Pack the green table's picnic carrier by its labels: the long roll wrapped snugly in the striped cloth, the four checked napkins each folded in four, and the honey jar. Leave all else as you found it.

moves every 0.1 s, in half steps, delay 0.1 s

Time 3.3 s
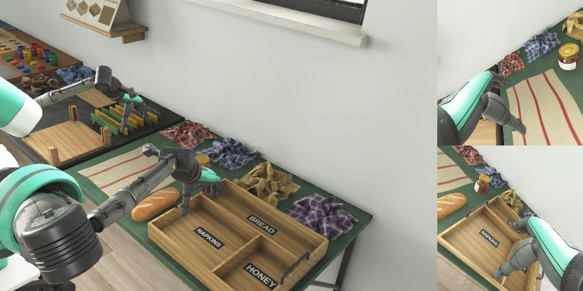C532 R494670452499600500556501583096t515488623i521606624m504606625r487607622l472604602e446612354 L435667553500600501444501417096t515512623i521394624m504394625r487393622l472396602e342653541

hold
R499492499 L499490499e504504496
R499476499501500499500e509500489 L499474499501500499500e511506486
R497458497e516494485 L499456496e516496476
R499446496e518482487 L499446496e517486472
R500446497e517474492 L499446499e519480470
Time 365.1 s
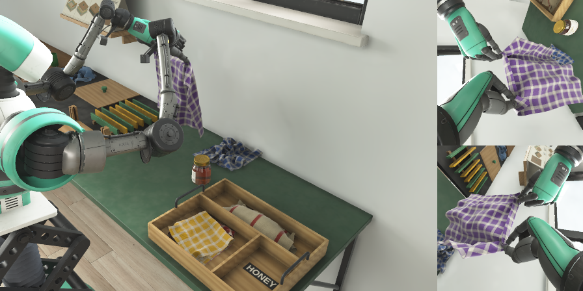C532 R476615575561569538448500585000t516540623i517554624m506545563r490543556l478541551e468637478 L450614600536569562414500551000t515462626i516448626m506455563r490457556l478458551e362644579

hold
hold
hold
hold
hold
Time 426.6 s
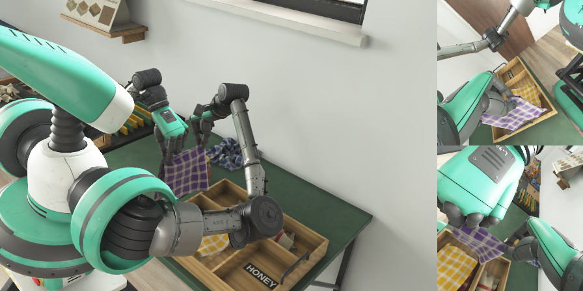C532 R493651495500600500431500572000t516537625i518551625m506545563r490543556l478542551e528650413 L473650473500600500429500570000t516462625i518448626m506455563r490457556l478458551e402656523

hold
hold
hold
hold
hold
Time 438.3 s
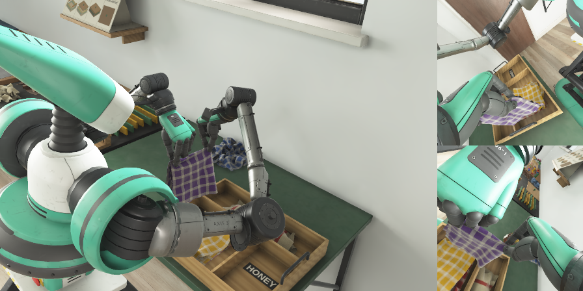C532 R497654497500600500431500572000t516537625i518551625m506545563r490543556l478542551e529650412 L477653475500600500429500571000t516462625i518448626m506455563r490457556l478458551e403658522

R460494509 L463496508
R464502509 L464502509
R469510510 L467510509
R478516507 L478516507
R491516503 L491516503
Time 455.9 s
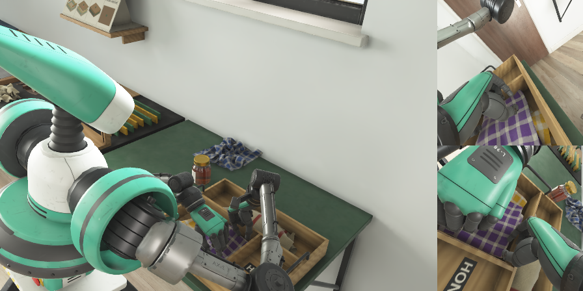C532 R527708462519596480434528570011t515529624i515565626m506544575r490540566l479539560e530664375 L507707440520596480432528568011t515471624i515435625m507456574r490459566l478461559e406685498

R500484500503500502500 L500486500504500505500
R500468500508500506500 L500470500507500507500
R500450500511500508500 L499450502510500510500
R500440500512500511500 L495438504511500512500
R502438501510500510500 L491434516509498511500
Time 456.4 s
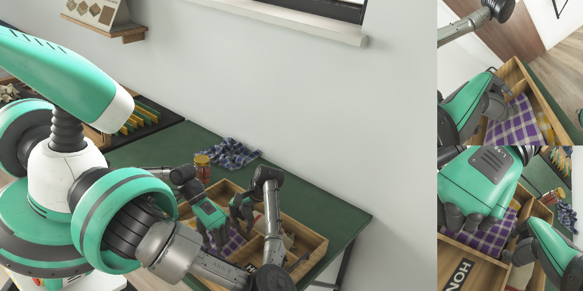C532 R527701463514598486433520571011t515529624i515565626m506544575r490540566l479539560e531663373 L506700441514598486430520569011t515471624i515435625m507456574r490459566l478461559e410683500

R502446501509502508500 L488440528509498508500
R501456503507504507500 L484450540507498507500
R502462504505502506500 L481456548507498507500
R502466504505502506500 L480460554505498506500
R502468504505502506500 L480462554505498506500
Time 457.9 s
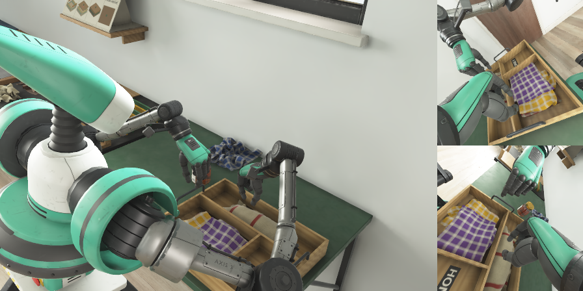C532 R529677467502600499436502576011t515529624i515565626m506544575r490540566l479539560e533658374 L489675483502600499424502565011t515471624i515435625m507456574r490459566l478461559e400667518

R505490506502502501500 L475494563
R505492506502502501500 L477494562502498501500
R504494505 L480496550
R502496504502500501500e503494499 L483498535502498501500
R502498501 L492498519
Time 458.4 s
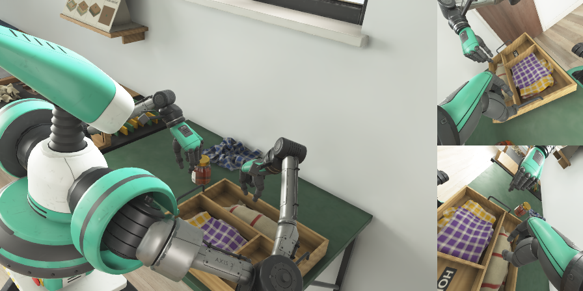C532 R530675468500600500437500577011t515529624i515565626m506544575r490540566l479539560e534658376 L483674498500600499423501564011t515471624i515435625m507456574r490459566l478461559e392664521

hold
L500500500
hold
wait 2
B500503500
B501512500
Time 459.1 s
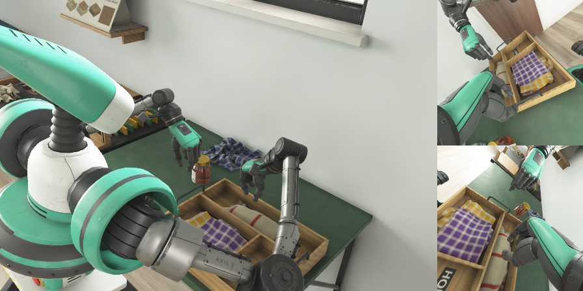C532 R530675468500600500437500577011t515529624i515565626m506544575r490540566l479539560e534657375 L482674500500600500423500564011t515471624i515435625m507456574r490459566l478461559e391664521

B502525499
B503538499
B504548499
B505556499
B506560499
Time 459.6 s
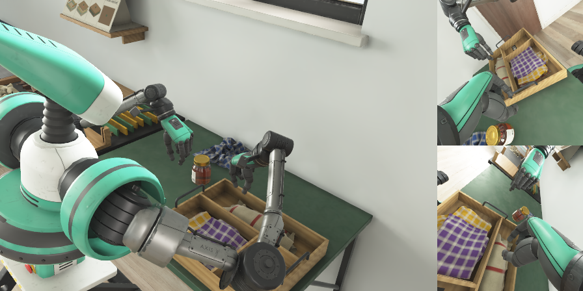C532 R521675479500600501437500577011t515529624i515565626m506544575r490540566l479539560e524657386 L473674511500600500423500564011t515471624i515435625m507456574r490459566l478461559e382664532

B506561499
B505560499
B505556499
B504548499
B503538499
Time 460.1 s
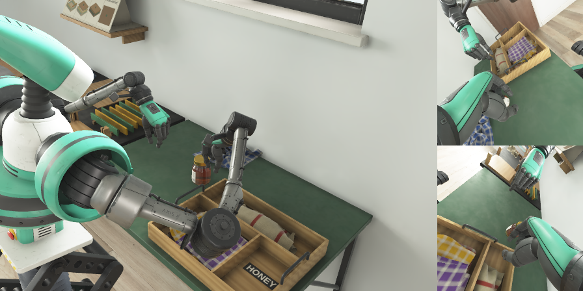C532 R500675503500600500437500578011t515529624i515565626m506544575r490540566l479539560e503657410 L452674535500600500423500564011t515471624i515435625m507456574r490459566l478461559e362664557

B502527499
B502514499
hold
hold
hold
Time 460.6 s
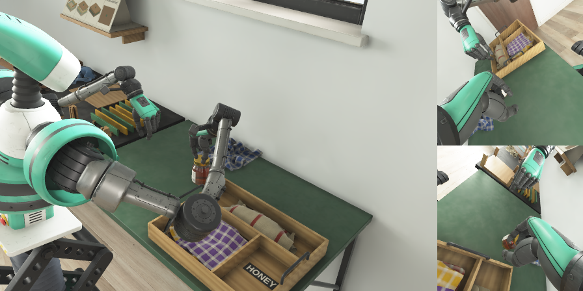C532 R492675513500600500437500578011t515529624i515565626m506544575r490540566l479539560e495657419 L445674545500600500423500564011t515471624i515435625m507456574r490459566l478461559e354664566

hold
hold
hold
hold
hold
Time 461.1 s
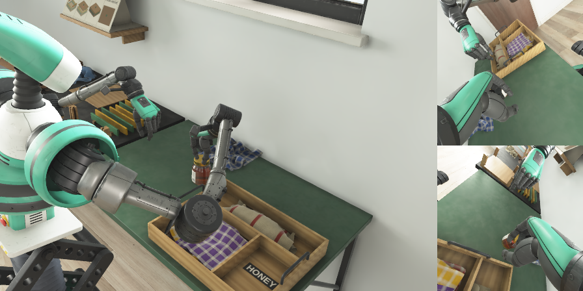C532 R493675512500600500437500578011t515529624i515565626m506544575r490540566l479539560e495657419 L445674544500600500423500564011t515471624i515435625m507456574r490459566l478461559e354664566

R508500510500502500500t500497500i500503500 L510500510t500504500i500496500
R514498522501504498500t500493500i500506500 L522500525501498498500t500507500i500493500
R524498536501506498500t500494500 L537500542t500506500
R531500547501508498500 L549500553501496498500
R536500551502508497500 L553502558503496499500
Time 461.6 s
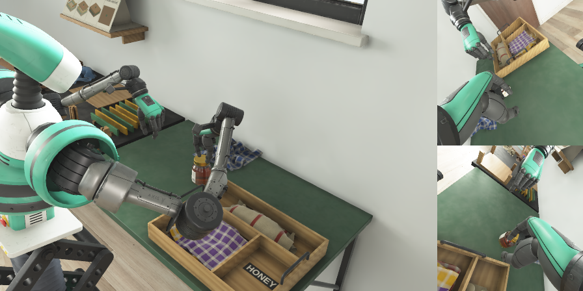C532 R496675516501600501439500579019t515523624i515570626m506544575r490540566l479539560e496657423 L450674549500600501423500564019t515477624i515430625m506456574r490459566l478461559e358663566

R536500551502508497500 L553502558504496498500
R536498554503510495500 L552502555502494497500
R535498555503510495500 L552504555502494497500
R537500556503512495500 L551506557504494498500
R538502558503514495500 L551508557504494498500
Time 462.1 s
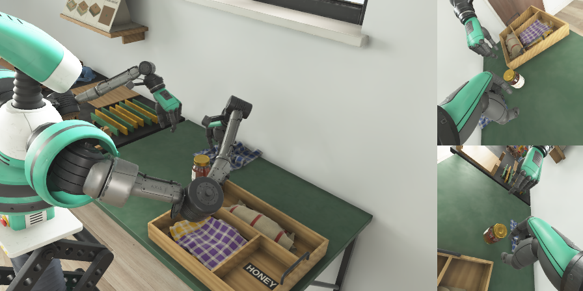C532 R505675531503600502446500584020t515523624i515571626m506544575r490540566l479539560e496655437 L464675564501600502420500560020t515478624i515428625m506456574r490459566l478461559e370659566

R537508559503514495500 L552514555504492498500
R533512561503514495500 L552520552502490497500
R529518564503516495500 L550526551504490498500
R527522564503516495500 L548530547505490496500
R522520553503512495500 L539526539505492496500
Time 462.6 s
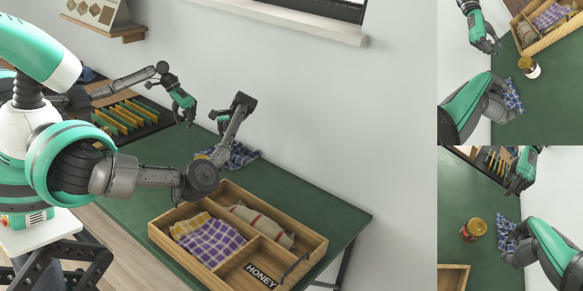C532 R515678547507600503457500590020t515523624i515571626m506544575r490540566l479539560e493651451 L477679578502600504416499555020t515478624i515428625m506456574r490459566l478461559e383653563

R516514537502508497500 L528520526502494497500
R506508519501506498500 L514510515
R501502506
R500500500501500498500
hold
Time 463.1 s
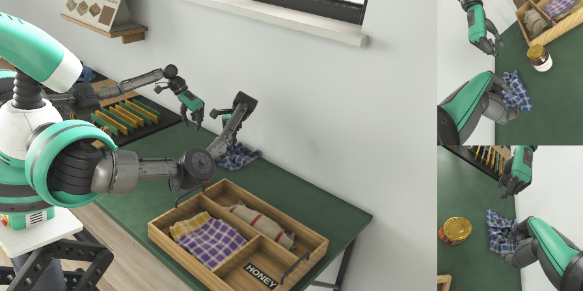C532 R518682556509600504464500593020t515523624i515571626m506544575r490540566l479539560e490649459 L484684585503600506414500551020t515478624i515428625m506456574r490459566l478461559e389650561

hold
L500502500
R500512500e501518503 L500514500e503518499
R500532500e498548506 L501532498499500502500e507546497
R499552502499500502500e499572509 L501550498e508570498
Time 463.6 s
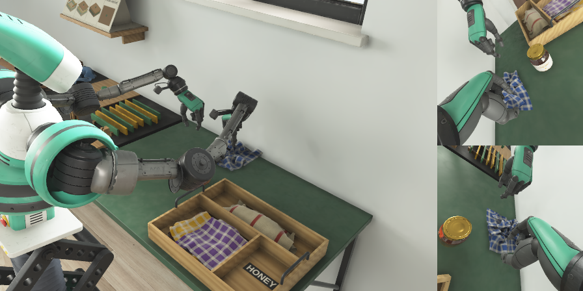C532 R519682555510599504464500593020t515523624i515571626m506544575r490540566l479539560e490650459 L484685585504600506414500551020t515478624i515428625m506456574r490459566l478461559e389651561

R502558501e500578510 L502556501e507578500
R502552501e503572507 L501552503e505574503
R498540499e505566506 L500542500e504568505
R497534498e505564506 L498532499e504564508
R498524499e507560507 L498522499e504562508
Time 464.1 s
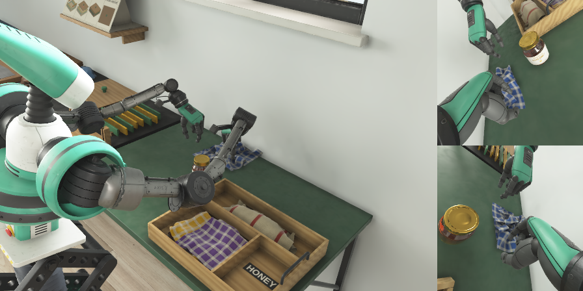C532 R519697556509600504464500593020t515523624i515571626m506544575r490540566l479539560e490669460 L484699585503600505414500551020t515478624i515428625m506456574r490459566l478461559e391670561

R500506500e507542507 L498506499503500499500e505546506
R500494500501500498500e504518505
R498490499
hold
hold
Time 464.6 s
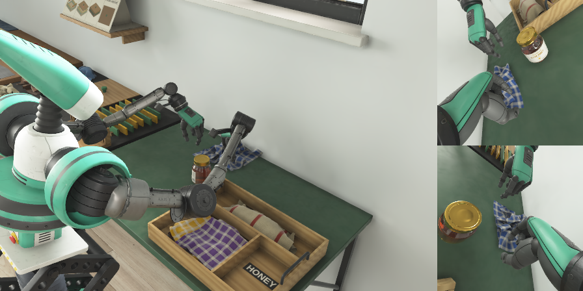C532 R519699556510599504464500593020t515523624i515571626m506544575r490540566l479539560e491678462 L484701585503600507414500551020t515478624i515428625m506456574r490459566l478461559e392679562

L507508500
L512512501497502501500
L517518500497504501500
L522522500497504501500
L524526500
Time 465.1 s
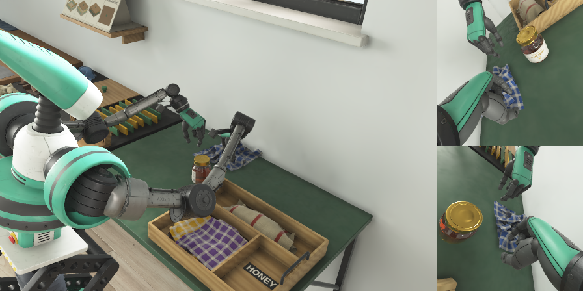C532 R519699556510599504464500593020t515523624i515571626m506544575r490540566l479539560e491678462 L486703585503600505415500552020t515478624i515428625m506456574r490459566l478461559e394678561

L521528502499504502500
L518530502
L513530502
L509526501
L503520502
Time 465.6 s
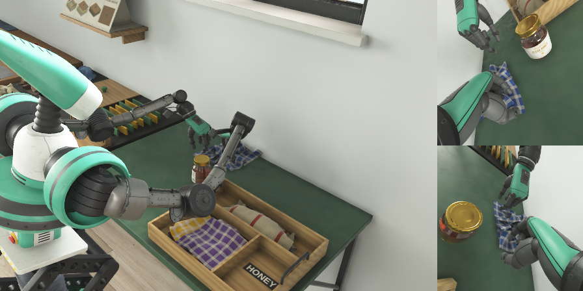C532 R519699556510599504464500593020t515523624i515571626m506544575r490540566l479539560e491678462 L491711585502600504416500554020t515478624i515428625m506456574r490459566l478461559e400674559

L502510501
hold
hold
L503504499
L506508499501500498500
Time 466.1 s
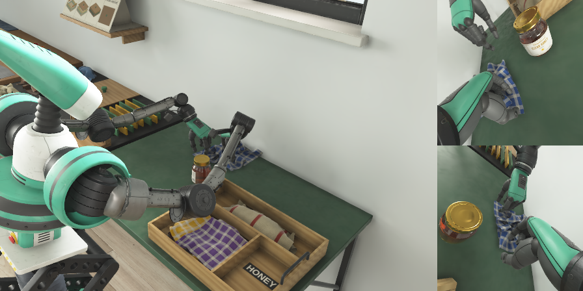C532 R519699555510599504464500593020t515523624i515571626m506544575r490540566l479539560e491678462 L492714585502600504416500554020t515478624i515428625m506456574r490459566l478461559e401674558

L507510497499502497500
L507508497
hold
hold
L500500500
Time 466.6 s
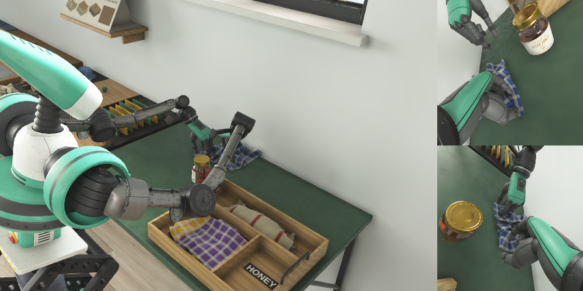C532 R519699555510599504464500593020t515523624i515571626m506544575r490540566l479539560e491678462 L494716585503600504417501555020t515478624i515428625m506456574r490459566l478461559e402673557

hold
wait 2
L498502499
L498504499
L500506500
L500506500
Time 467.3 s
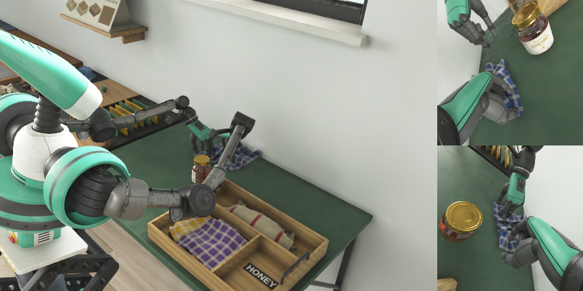C532 R519699555510599504464500593020t515523624i515571626m506544575r490540566l479539560e491678462 L494716585504600504417501555020t515478624i515428625m506456574r490459566l478461559e402674557

hold
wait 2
Lt500495500i500505500
hold
hold
L500508500t501495500i500505500
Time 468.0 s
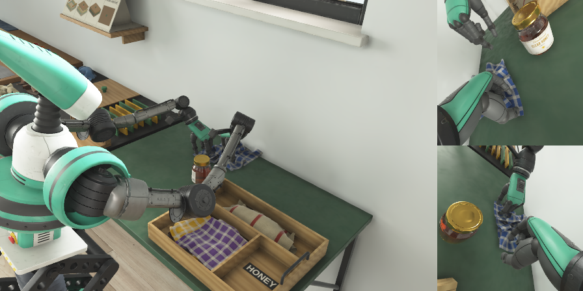C532 R518699555510599504464500593020t515523624i515571626m506544575r490540566l479539560e491678462 L494716585503600504417501555017t515476624i515431625m507456574r490459566l478461559e402673557

Li500505500
L500506500t500495500i500505500
Lt500495500i500505500
Lt500495500i500505500
Lt500495500i500506500
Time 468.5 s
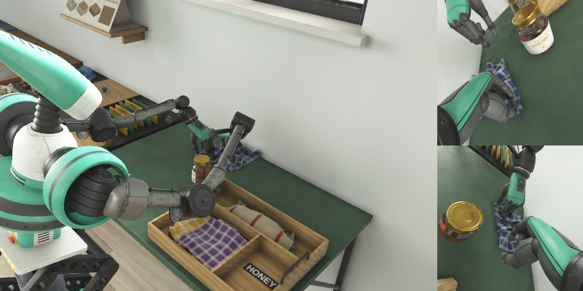C532 R518699555510599504464500593020t515523624i515571626m506544575r490540566l479539560e491678462 L494716585503600504416501555011t515472625i515437626m507456574r490459566l478461559e402673557

Lt501494500i501506500
Lt501494500i501507500
L498506499t501494500i501507500
Lt500494500i501508499
Lt500495500i501508498
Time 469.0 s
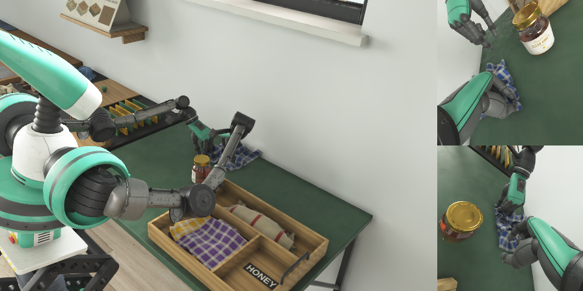C532 R519699555510599504464500593020t515523624i515571626m506544575r490540566l479539560e491678462 L494716585504600504417501555001t515466625i516444627m506456574r490459566l478461559e402673557

Lt500494499
Li501507498
Lt501488496i502514495m500500498r500500498l501500498
Lt502482493i504520492m500500497r500500497
Lt502481492i504521491m500500497l501500497
Lm500500497r500500497
Lm500500497r500500497l501500498
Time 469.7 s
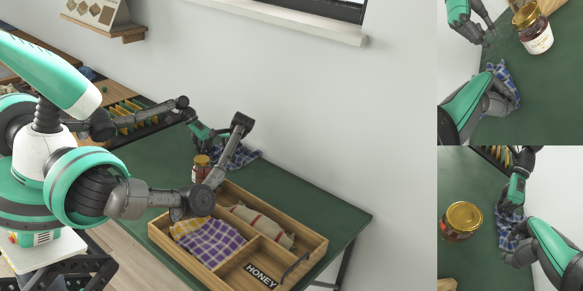C532 R518699555510599504464500593020t515523624i515571626m506544575r490540566l479539560e491678462 L494716585504600504417501555000t514463624i517448626m506456570r490460562l479461556e402673557

L500506500m500500497l500500498
L501506498m500500497r500500497l500500498
Lt503481493m500500497l500500498
Lm500500497r500499497l500499498
Lm500500497r500499497l500499498
Lm500500497l500499498
Lm500499498r500499498
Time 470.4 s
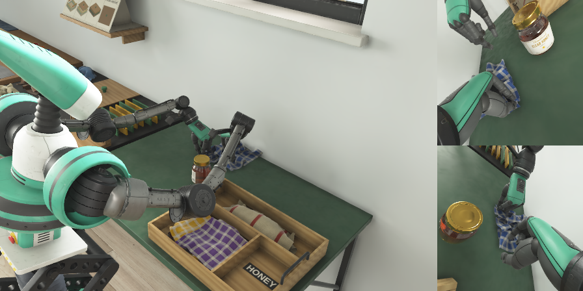C532 R518699555510599504464500593020t515523624i515571626m506544575r490540566l479539560e491678462 L494716585504600504416501555000t514463624i517448626m507456566r490459559l479460553e402673557

L501508498l500499499
L501506498m500499499r499499499
Lr499499499
hold
hold
Lr500499500
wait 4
L496498502
L491494503
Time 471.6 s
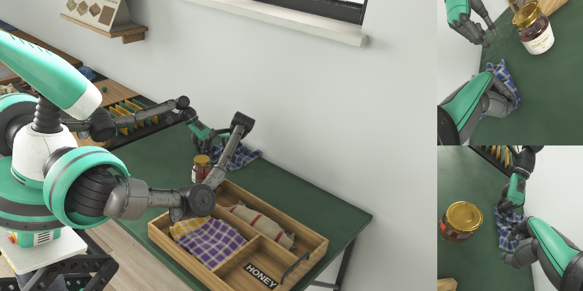C532 R518699555510599504464500593020t515523624i515571626m506544575r490540566l479539560e491678462 L494716585504600504416501555000t514463624i517448626m507455563r490457556l478458551e402673557

L485486507
L482478509502502501500
L479474510
L479476510
L484480509
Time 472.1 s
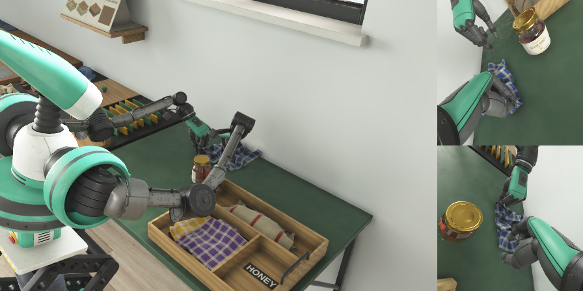C532 R519699555510599504464500593020t515523624i515571626m506544575r490540566l479539560e491678462 L490712587503600505417500556000t514463624i517448626m507455563r490457556l478458551e399674559

L489484505
L493490503
hold
hold
L500500500
hold
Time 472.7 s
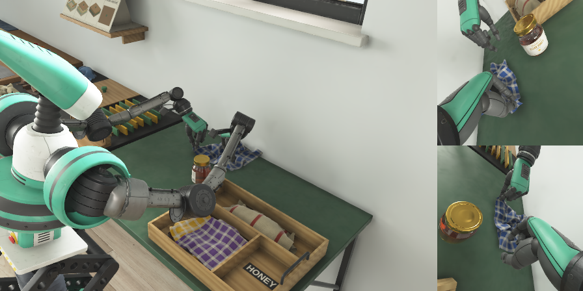C532 R519699556510599504464500593020t515523624i515571626m506544575r490540566l479539560e491678462 L487709588503600505417500556000t514463624i517448626m507455563r490457556l478458551e397675560

hold
L501500498
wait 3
L492496504
L486492510
L477488516
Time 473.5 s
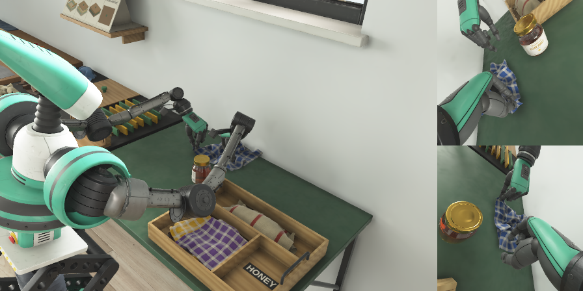C532 R519699555510599504464500593020t515523624i515571626m506544575r490540566l479539560e491678462 L487709588503600505417500556000t514463624i517448626m507455563r490457556l478458551e397675560

L470484518
L466484521
L468486522
L467488523
L466488521
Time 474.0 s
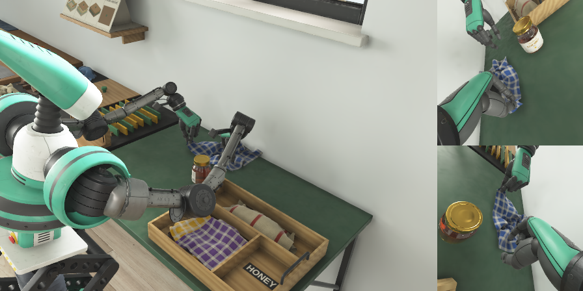C532 R519699556510599504464500593020t515523624i515571626m506544575r490540566l479539560e491678462 L481706593503600505417500556000t514463624i517448626m507455563r490457556l478458551e392676564

L465490522
L465490522
L465490522
L465492520
L464492521
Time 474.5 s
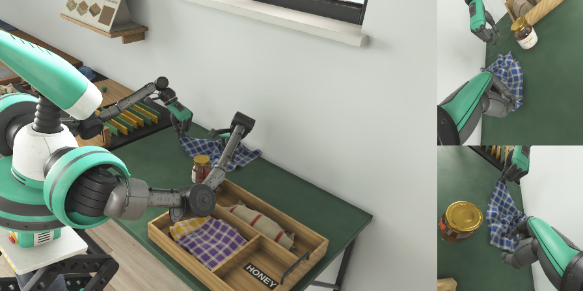C532 R519699556510599504464500593020t515523624i515571626m506544575r490540566l479539560e491678462 L471703599503600505417500556000t514463624i517448626m507455563r490457556l478458551e386677567

L466494521
L471494517
L479496512
hold
L497500501
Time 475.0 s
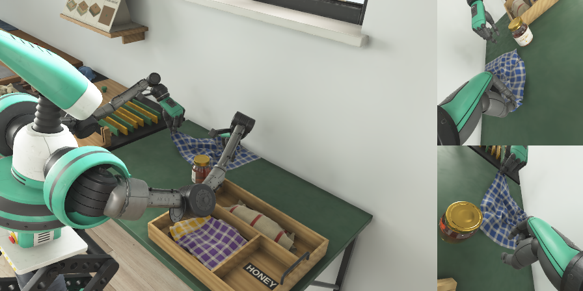C532 R518699556510599504464500593020t515523624i515571626m506544575r490540566l479539560e491678462 L463701604503600505417500556000t514463624i517448626m507455563r490457556l478458551e382677569

hold
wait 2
R498492499 L500492500
R498474499e492478504 L498474499e502476494
R498454499501500498500e485456504 L498456499501500498500e503452488
R498442499e482438505 L498440499e506436485
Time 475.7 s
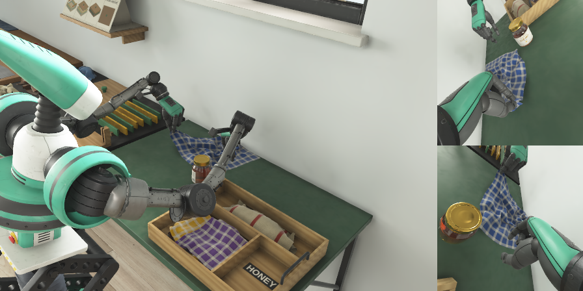C532 R519697556510599504464500593020t515523624i515571626m506544575r490540566l479539560e491677462 L463700604503600504417500556000t514463624i517448626m507455563r490457556l478458551e382676568

R498448496e481442506 L498446496e509438484
R498458499e482446505 L500456500e507442486
R500464500e482448505 L502466501e507444486
R502470501e482448505 L502470501e508444484
R500480500499500502500e481452506 L500480500499500502500e510448482
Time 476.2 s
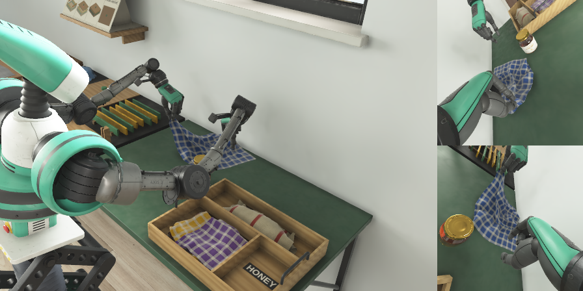C532 R518684555510599505464499593020t515523624i515571626m506544575r490540566l479539560e486661463 L463686604503600505417500556000t514463624i517448626m507455563r490457556l478458551e384659565

R498496499e487476505 L498496499e508472488
R500506500
hold
hold
hold
